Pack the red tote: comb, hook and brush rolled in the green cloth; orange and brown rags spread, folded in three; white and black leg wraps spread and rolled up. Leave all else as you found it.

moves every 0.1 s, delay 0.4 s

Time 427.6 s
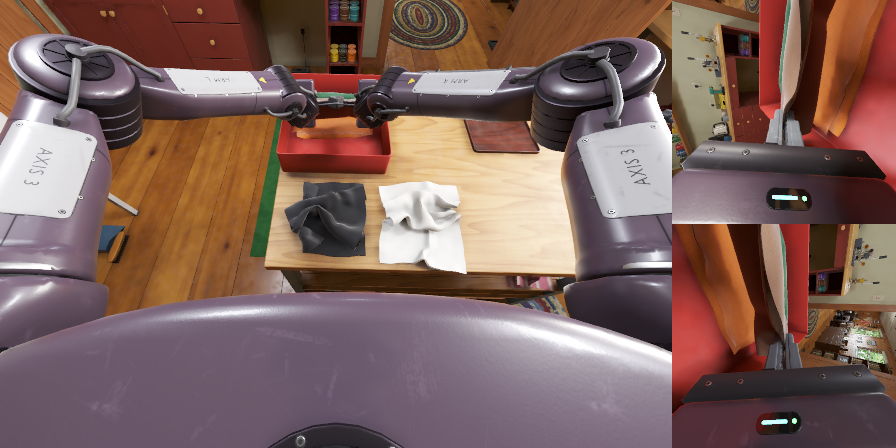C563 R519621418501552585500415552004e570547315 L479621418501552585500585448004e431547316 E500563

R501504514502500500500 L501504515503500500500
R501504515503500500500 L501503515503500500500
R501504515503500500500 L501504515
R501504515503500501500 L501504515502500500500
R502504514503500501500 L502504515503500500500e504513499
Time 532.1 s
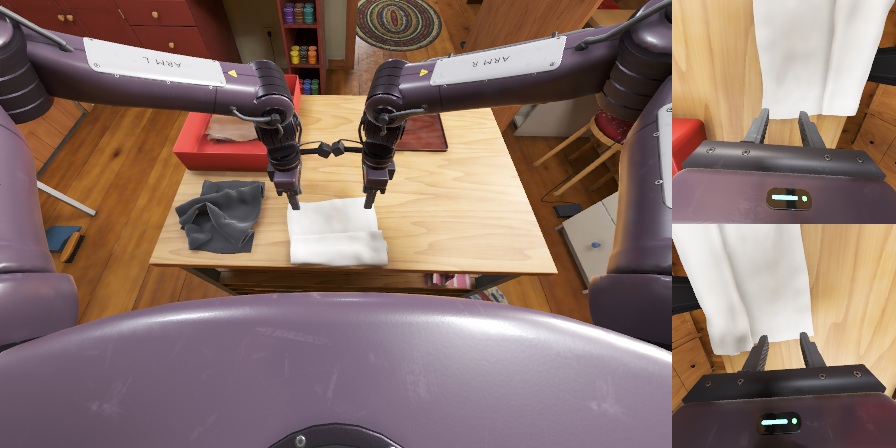C563 R518636343497600492501508600044e573534315 L470637341502600491499491400042e415533314 E500563

R500501500500500500500
hold
hold
R500502502
hold
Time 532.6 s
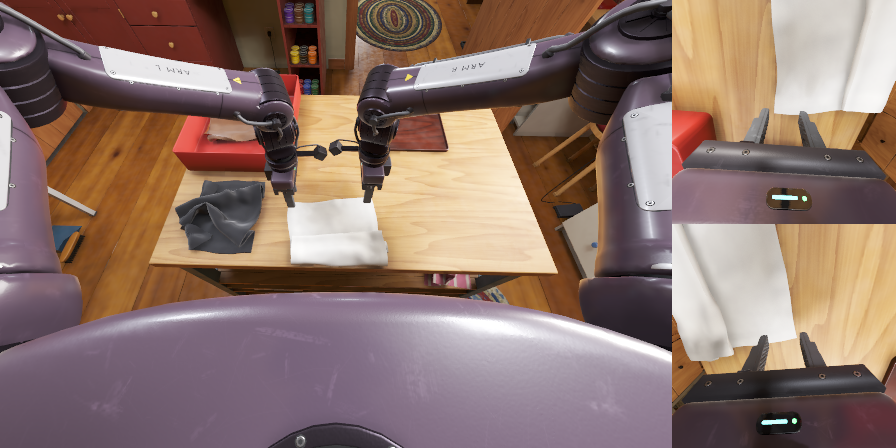C563 R519640348500600494501506600044e571535316 L468640344500600494499494400042e416534314 E500563

hold
R500506502 L501505501
R500510502 L500509501
R500511502 L500511502
R500511502 L500511502
R500511502 L500511501
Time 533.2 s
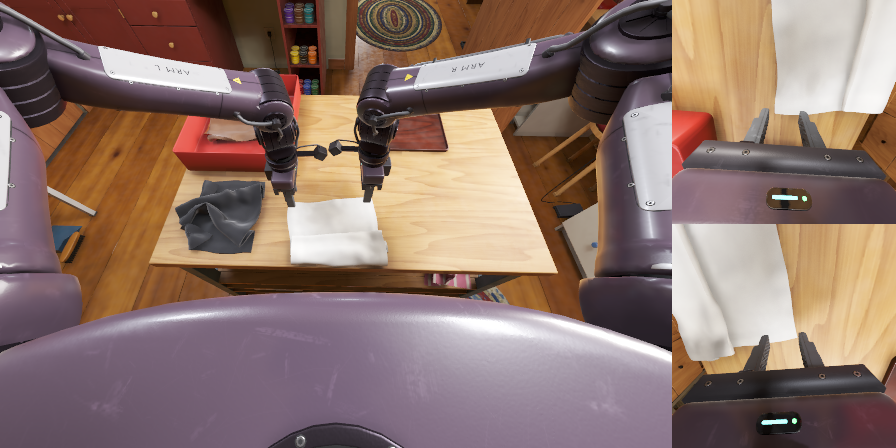C563 R519640348500600494501506600041e571536316 L468640344500600495499495400042e416535314 E500563

R500510502 L500511501
R500510502 L500511502
R500511502 L501510502
R500511502 L501510501
R500510502 L500511501
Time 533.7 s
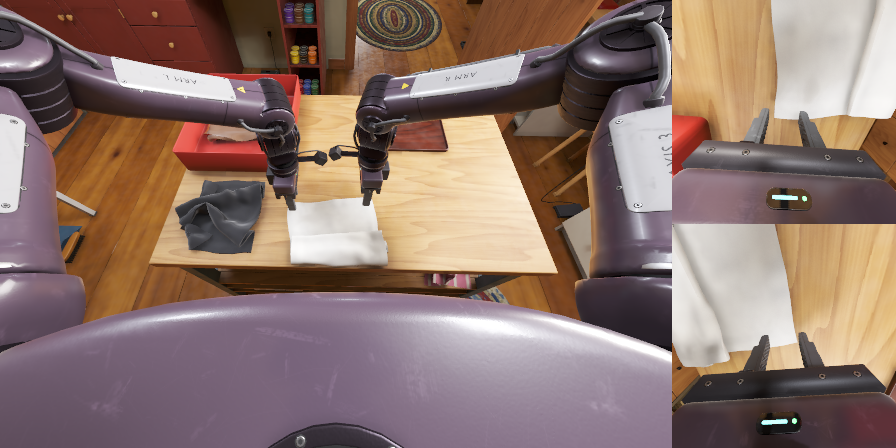C563 R519645348500600494501506600041e570539317 L468645344500600494499494400042e417538315 E500563

R499510501 L500511501e500500500
R499510501 L500510501e498498499
R500507502
R500504502500500500493 L500503502500500500494
hold
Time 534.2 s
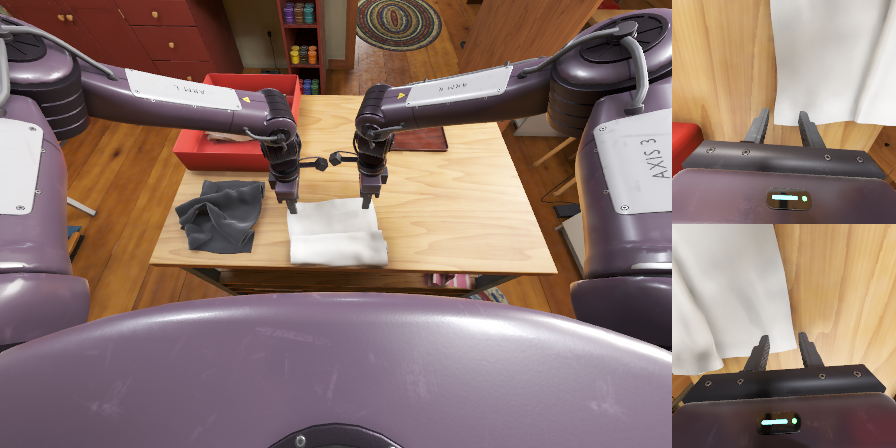C563 R519650348500600494501506600041e569542317 L468650344500600495499495400042e418540316 E500563

R501503503 L500504503500500500493
R501503504
R500503504500500500493 L500503504
L500503505500500500493
R500503504500500500493
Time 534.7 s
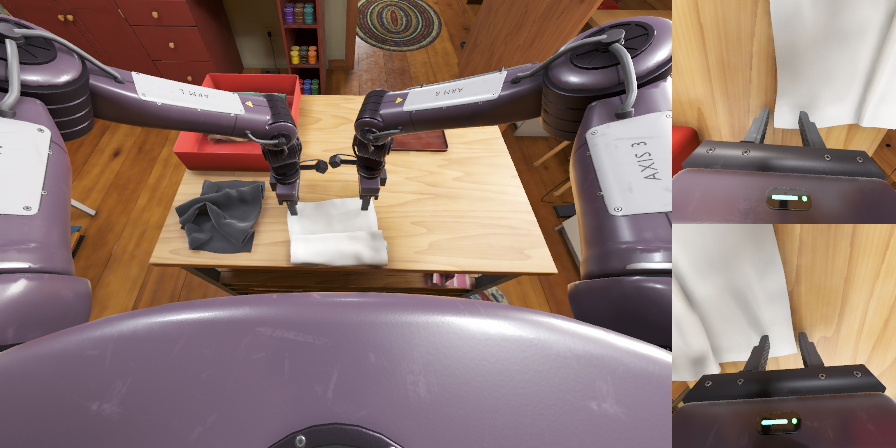C563 R518651348500600494501506600037e568543318 L468651345500600494499494400042e418541316 E500563

L500504503500500500493
R500503503500500500493 L500504504
R500503503 L500504504500500501493
R500504504500500500495 L500504504
R501504504 L500504504501500500494
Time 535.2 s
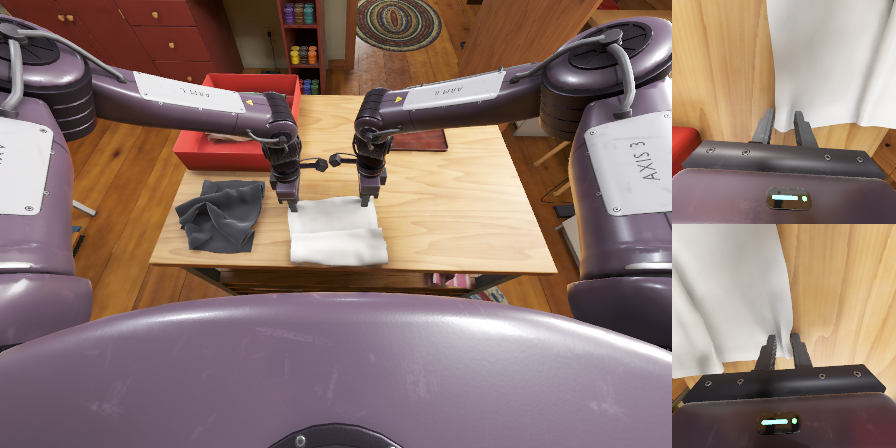C563 R518651349499600494501506600021e568543318 L468651345500600494499494400023e419541317 E500563

R501503504500500500497
L499504504500500500497
R500504504500500499497
L500504503500499500497
R501503502500500500500
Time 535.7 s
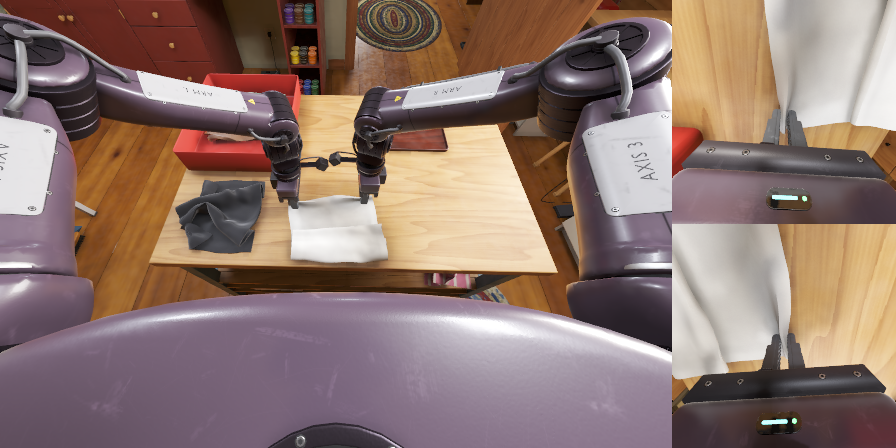C563 R518651350499600494501506600006e568543318 L468651346500600494499494400009e419541317 E500563

hold
hold
R501504502500500500504
Re502492499 L500504502500500500504
hold
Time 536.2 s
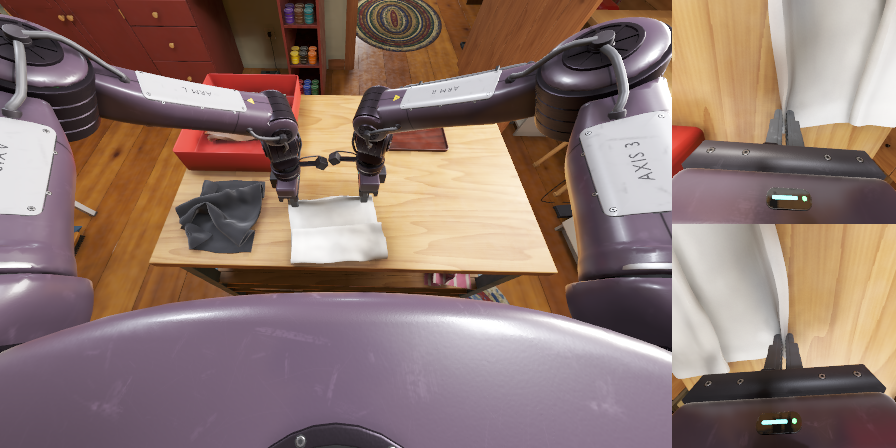C563 R518651351500600494501506600005e567543318 L468651347501600494500494400004e419541317 E500563

hold
hold
hold
hold
hold
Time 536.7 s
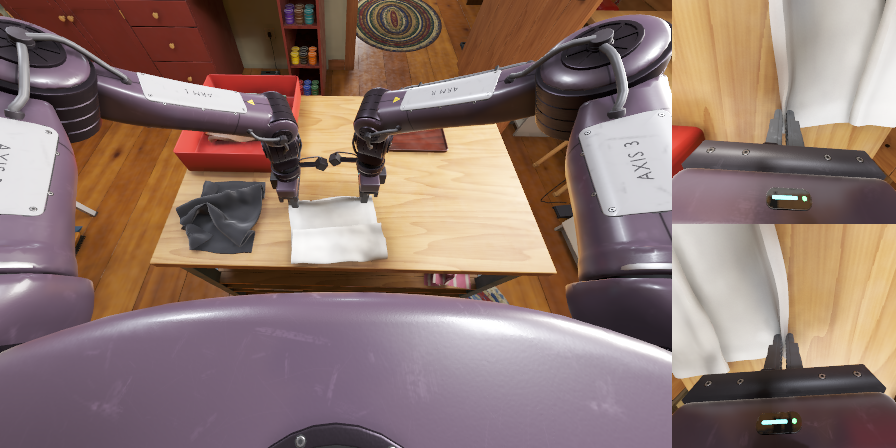C563 R518652351500600494501506600005e567543318 L468652347501600494500494400005e420541317 E500563

R501501504 L501501504501500501500
R502497507502500500500 L501498507502500501500
R503493510503500500500 L502494511503501500500
R503489512503500500500 L503489513504500500500
R503485514504500500500 L503485515504500500500
R504482516506500500500 L504482518505500500500
R504478519507500500500 L504479521506500500500
R505475521507500500500 L504476523507500500500
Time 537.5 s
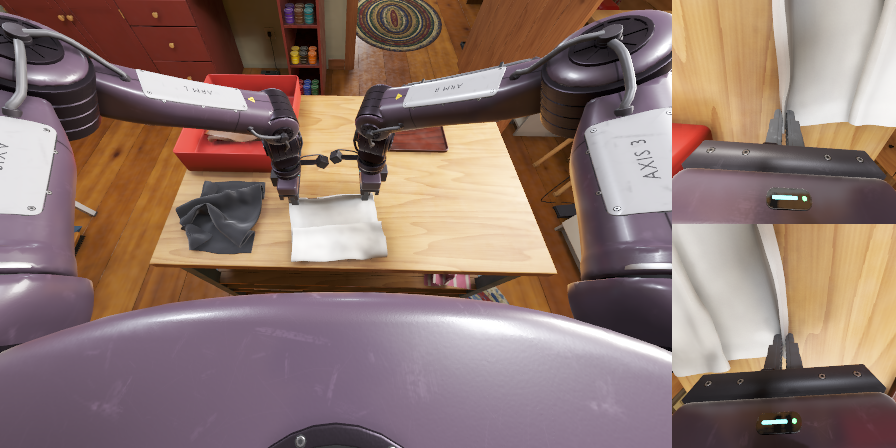C563 R519649353500600497501503600005e568540317 L469649349500600497499497400005e420539316 E500563

R505472524507500499500 L504473525508500500500
R505470525508500499500 L504470527509500500500
R504468525509500500500 L504469528509500501500e499478493
R504468525509500500500e510477490 L504468527509500501500e500477492
R505468524509500500500e508477490 L504468526509500500500e498479492
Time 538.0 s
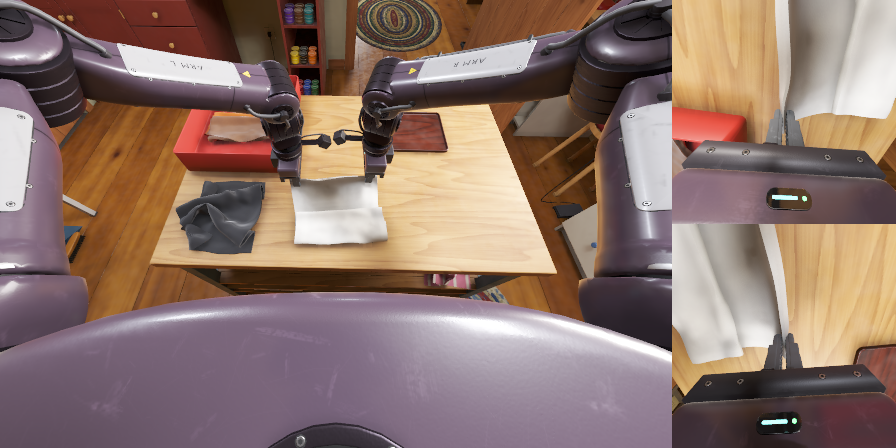C563 R522636362499600509501491600005e571533315 L471637360501600509499509400005e420533315 E500563

R504468524509500500500 L503468526509500500500
R503468524509501500500 L502468526509500500500
R503467525509501500500 L502467526509500500500
R503467525509500499500 L502467526508500500500
R503467524509500499500 L502467525508499500500
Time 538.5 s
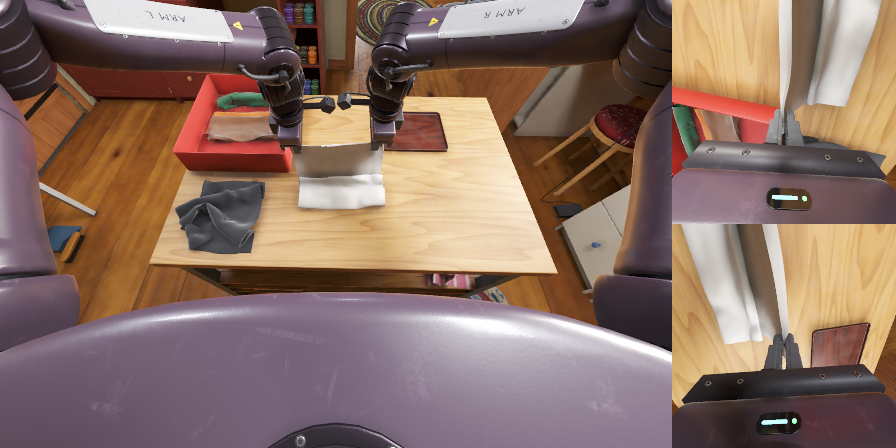C563 R524617375500597526500474597005e573523311 L473618374500597526499526403004e422524313 E500563

R502467523509500500500e504481489 L501467524509499500500e500481491
R502467523509500500500 L501466525509500500500
R502466524509500500500 L501466524509500501500
R502466524508500500500 L501466525509500501500
R502466524508500500500 L501466525509500500500
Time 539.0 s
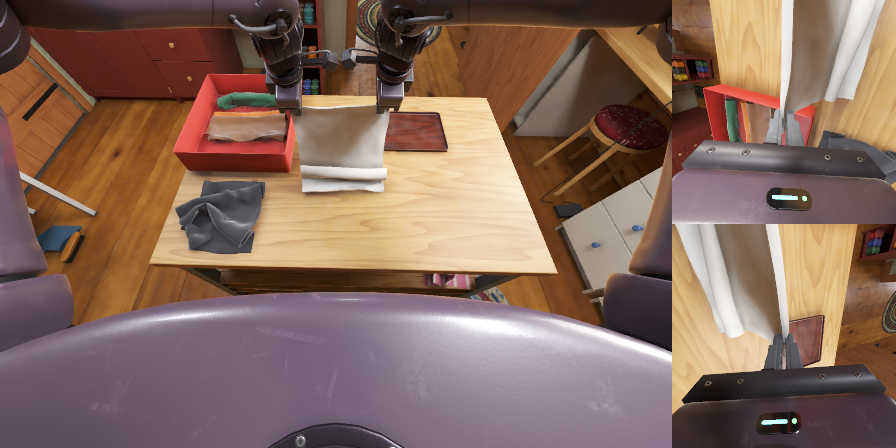C563 R526598387500591541501459591005e573516308 L475598387501591541500541409004e424517310 E500563

R501465523509501500500 L501466524509500500500
R501466523509501499500e500484489 L501465524509500500500
R501465523509500499500 L500465524509500500500
R501465522509500500500 L500465523509499500500e503485491
R501465523509500500500 L500465524509499500500e504485491
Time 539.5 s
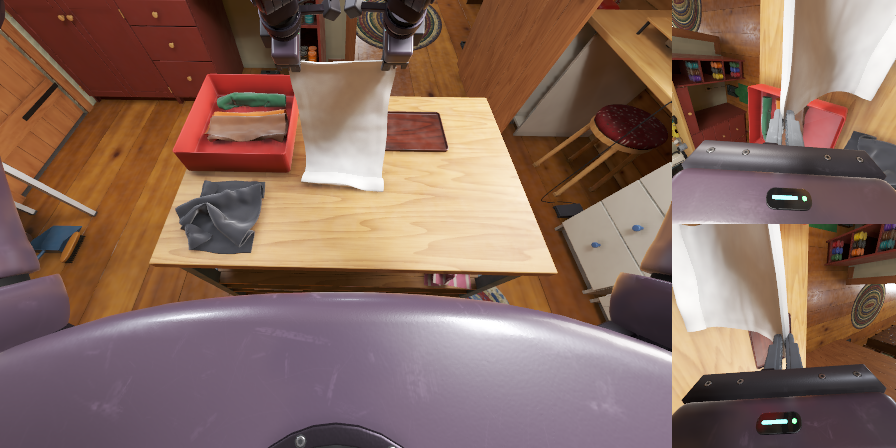C563 R527578399500583555501445583005e572511306 L475579399501583555499555417004e427512308 E500563

R502466523509500500500 L500465524509500500500e504487492
R501466523509500500500 L500465523509500500500
R500467521509501500500 L499467522509500500500
R501469520508501500500 L500470520508500501500
R500474518507500500500 L499474518507499501500
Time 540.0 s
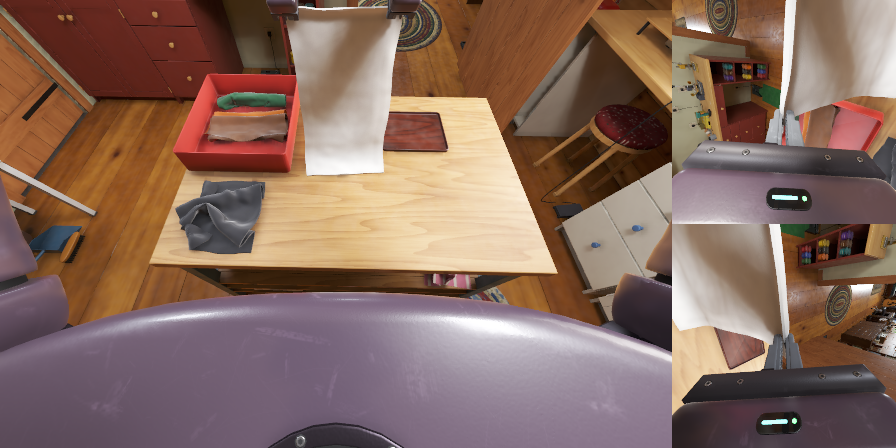C563 R527558411500573568500432573005e567507304 L476558411501573569500569427004e432508307 E500563

R501478516506500500500 L499477516506499500500
R501482514505500500500 L500481514505500500500
R500485512504501499500 L500485512504500500500
R500489509503501499500 L499490510503499500500
R500493507503500500500 L499494508502500500500
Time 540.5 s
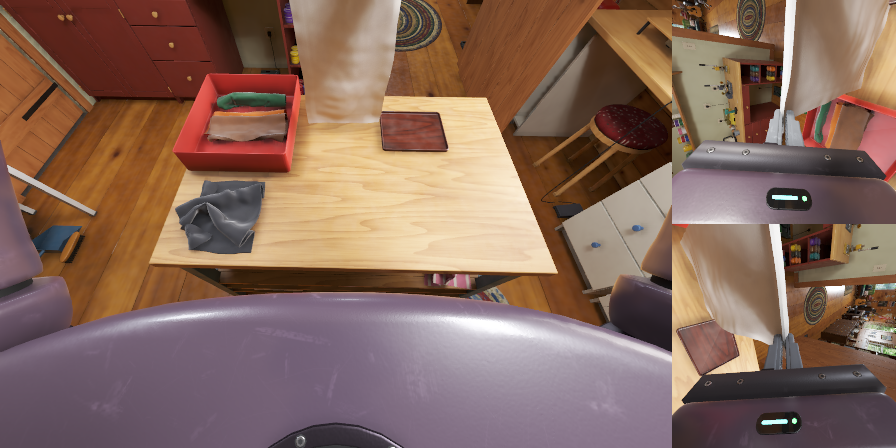C563 R527540420500562578501422562005e563506304 L476541421501562578499578438004e438507306 E500563

L500497506501500500500
R501500504 L500500504
hold
hold
hold
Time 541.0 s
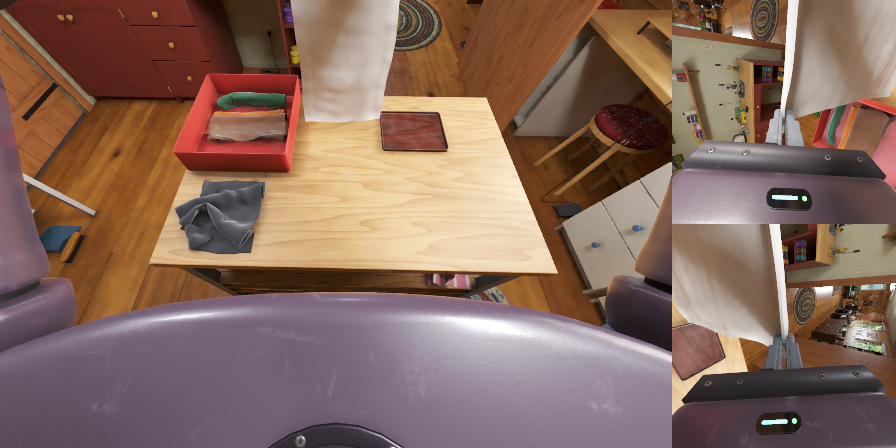C563 R527533424500557582500418557005e561506305 L476533425501557582499582443004e441507307 E500563

hold
hold
R500507509 L499507509501500500500
R498512516502501500500 L497512516502500500500
R497515520e498501501 L497514521502500500500
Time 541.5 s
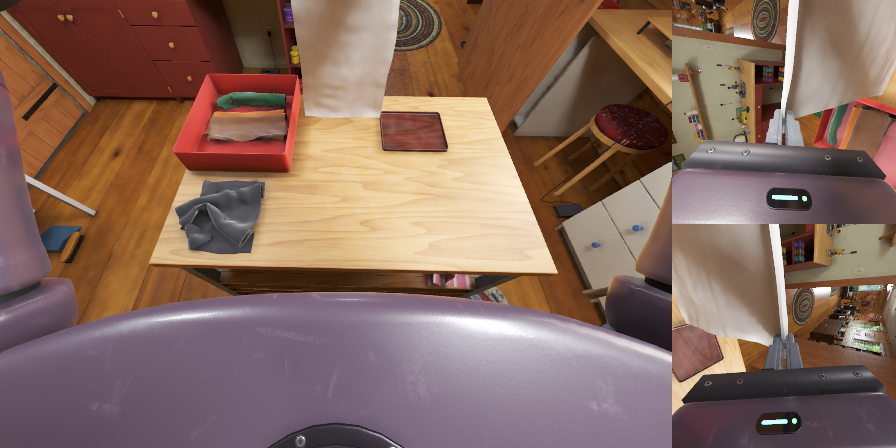C563 R527533424500557582500418557005e561506305 L476533425501557582500582443004e441507307 E500563

R497514521502500500500e498502501 L496514521502499500500
R498513520503500500500 L496513520503499500500
R499514516 L498513516
R500513503 L498513503
R500514490 L499514490501500500500
